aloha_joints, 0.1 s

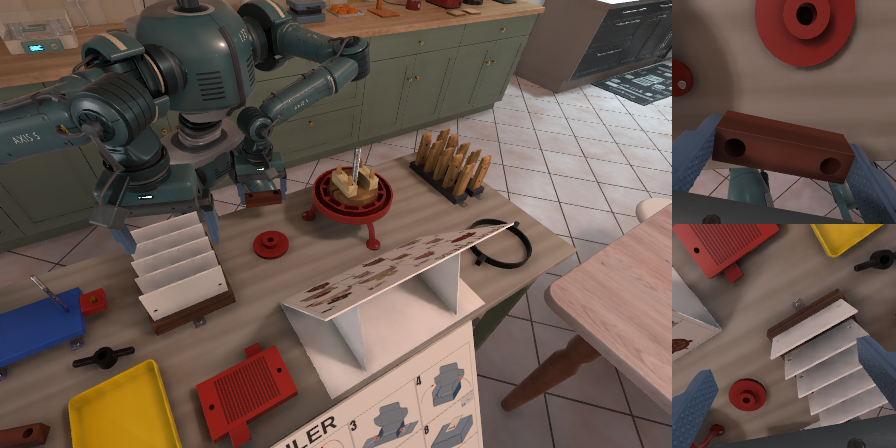R joints 110 71 -91 96 100 -108 70, 425 -403 286, -1 1 -100, -68 -73 0, 110. L joints 94 -4 -104 103 91 -74 66, 294 -95 90, -1 -1 -100, -65 -76 1, 93. Torso joints 383. Base. Camera 802 -553 677, -36 60 -71, 82 57 6
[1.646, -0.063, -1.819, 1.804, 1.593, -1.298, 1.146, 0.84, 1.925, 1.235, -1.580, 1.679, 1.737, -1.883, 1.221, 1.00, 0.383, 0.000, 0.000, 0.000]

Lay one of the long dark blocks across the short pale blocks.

[1.706, 0.086, -1.783, 1.874, 1.653, -1.338, 1.117, 0.75, 1.923, 1.237, -1.581, 1.681, 1.736, -1.880, 1.221, 1.00, 0.384, 0.000, 0.000, 0.000]
